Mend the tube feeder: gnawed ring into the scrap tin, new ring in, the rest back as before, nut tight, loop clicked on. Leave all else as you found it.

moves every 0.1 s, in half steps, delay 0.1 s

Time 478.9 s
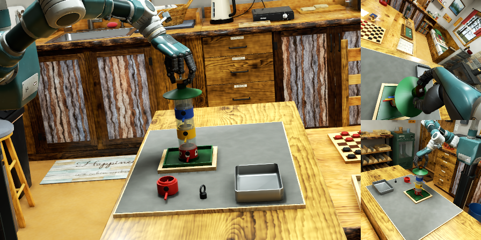C518 R493594654500600500572501430033t515522624i524571625m506571625r490540566l478539559e429525604

R497500503499620502500
R498502501499620502500
R498500501499614502500t500503500i500497500m500497500
R497500503499592502500t500504500m500495500
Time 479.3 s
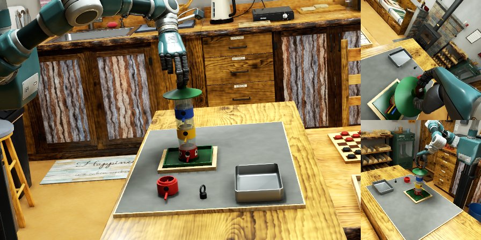C518 R493594654499600500498500400032t515523624i524570625m506570625r490540566l478539559e436531622

R497500503500558500500i500496500
R496500501500506500500t500503500
R496498501500456500500i499500500m500499499e488478482
R495498503500414500500t501508498i499497499m500496498r500500497l501500498
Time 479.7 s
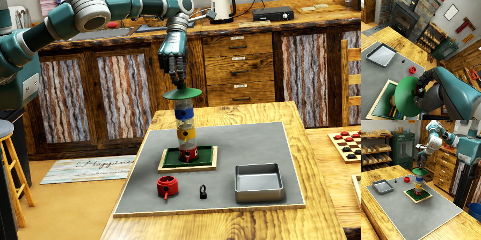C518 R493594654499600500486500401026t515526624i524568625m506567625r490540566l478539559e437532624

R497498503501392498500t501514496i499494498m500494497
R499498502501382498500t501514496i499492498m500493498r500500497l501500497
R499498502501380498500t500514496i499490498m500492498r500500497
R499498504500380500500l501500498
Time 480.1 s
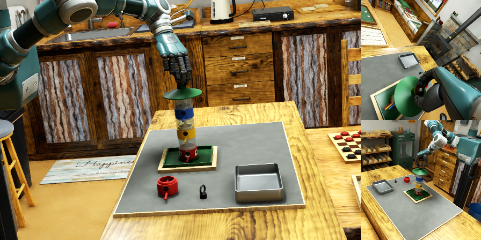C518 R492594654499600500560501420023t515528623i523568625m506566625r491540562l479539556e430526608

R499498504500382500500t501515496r500500497l500500498e461506398
R498498506500382500500t502516496l500500498
R496498505500382500500m499492497r499500497l500500498
R496498505502388499500t503517495l500501498
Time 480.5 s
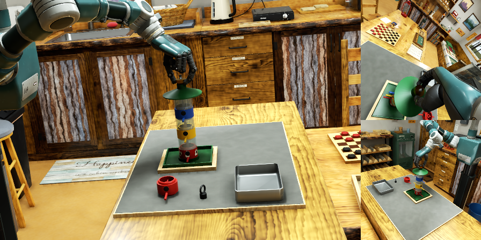C518 R493594654498600499599501490023t514528624i524567625m506566625r490540559l479539554e423529588

R496498505502398499500t502514496i499492498m500493498
R496498505501412498500t501506498i500497499m501497499r501500500l501500500
R496498505500430500500t500499500i500501500m501500500r501500501l500499501e495536472
R496498505500474500500t500499500m500501500
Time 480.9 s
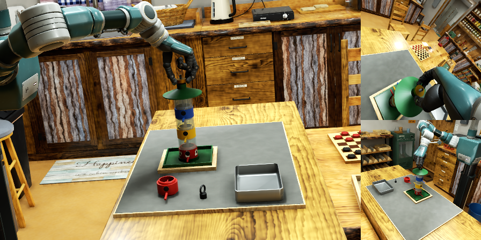C518 R493594654500600499589501545024t514528624i524568625m506566625r491540558l479540553e420537578

R496498505500522500500t500499500i500502500m500502500l500500501
R495500505500564500500t500499500i500503500m500503500
R497500503500588500500t501498500i500502500
R499500502498602501500m500501500
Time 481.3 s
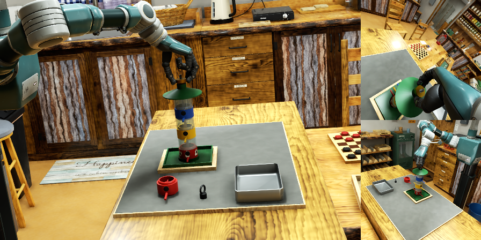C518 R492594655499600500598501519030t514525624i524571625m506570625r491540559l479539554e421533582

R499500502498612501500m500501499e530450589
R499500502498620499500
R500500500498622499500m500499499
R498500499498622499500m500499500
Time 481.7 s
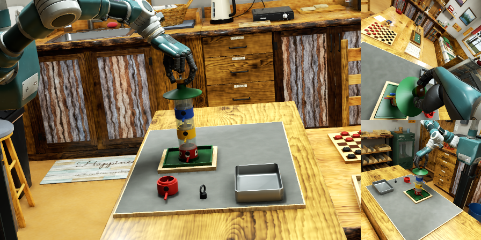C518 R492594655499600501583502444032t515524624i524571625m506571624r491540559l479539554e427525600

R498498499498622501500r500500501l500500501
R498498501498622501500r500500502l500500502e538518606
R498498501498622501500
R498498501496612501500t500504500i500496500m500496500r499500506l500500505
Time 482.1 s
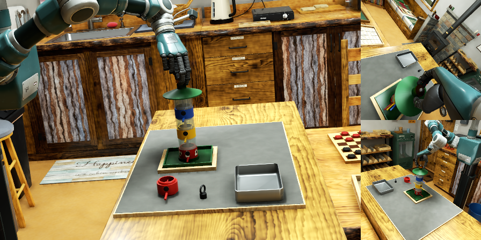C518 R493594654499600501513501401031t515524624i524571625m506570625r491540561l479539555e434528619

R498500501498588501500
R496500501498548499500i500499500m500499500
R496498501500496500500t501502500i499499500m500499500
R496498501500446500500t502510498i499495499m500496499r500501498l501500498
